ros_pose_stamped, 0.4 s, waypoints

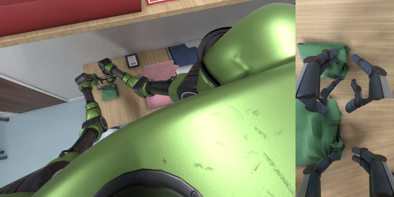R 609 -4 848, 26 2 -97, 92 -32 24, 35, tips 0 -27 146, 12 25 146, -12 25 147. L 641 97 845, -9 -10 -99, 91 -41 -5, 34, tips 0 26 146, 12 -25 147, -12 -25 146. Base. Camera 78 -29 1670, 26 -18 -95, -56 -83 0
right_pose: {position: {x: 0.6086, y: -0.0040, z: 0.8480}, orientation: {x: 0.806, y: 0.578, z: 0.112, w: 0.067}}
right_gripper: {position: 0.0348}
right_thumb: {thumb_x: 0.0000, thumb_y: -0.0265, thumb_z: 0.1460}
right_index: {index_x: 0.0115, index_y: 0.0255, index_z: 0.1464}
right_middle: {middle_x: -0.0115, middle_y: 0.0252, middle_z: 0.1465}
left_pose: {position: {x: 0.6407, y: 0.0970, z: 0.8453}, orientation: {x: 0.838, y: 0.542, z: -0.066, w: 0.015}}
left_gripper: {position: 0.0342}
left_thumb: {thumb_x: 0.0000, thumb_y: 0.0264, thumb_z: 0.1455}
left_index: {index_x: 0.0115, index_y: -0.0249, index_z: 0.1469}
left_middle: {middle_x: -0.0115, middle_y: -0.0251, middle_z: 0.1463}
base: {forward: 0.0000, left: 0.0000, turn_left: 0.000}

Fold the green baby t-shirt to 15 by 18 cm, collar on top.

right_pose: {position: {x: 0.6096, y: -0.0024, z: 0.8466}, orientation: {x: 0.806, y: 0.578, z: 0.113, w: 0.068}}
right_gripper: {position: 0.0354}
right_thumb: {thumb_x: 0.0000, thumb_y: -0.0273, thumb_z: 0.1456}
right_index: {index_x: 0.0115, index_y: 0.0255, index_z: 0.1463}
right_middle: {middle_x: -0.0115, middle_y: 0.0263, middle_z: 0.1465}
left_pose: {position: {x: 0.6290, y: 0.1004, z: 0.8439}, orientation: {x: 0.839, y: 0.541, z: -0.049, w: 0.036}}
left_gripper: {position: 0.0344}
left_thumb: {thumb_x: 0.0000, thumb_y: 0.0266, thumb_z: 0.1454}
left_index: {index_x: 0.0115, index_y: -0.0252, index_z: 0.1469}
left_middle: {middle_x: -0.0115, middle_y: -0.0249, middle_z: 0.1463}
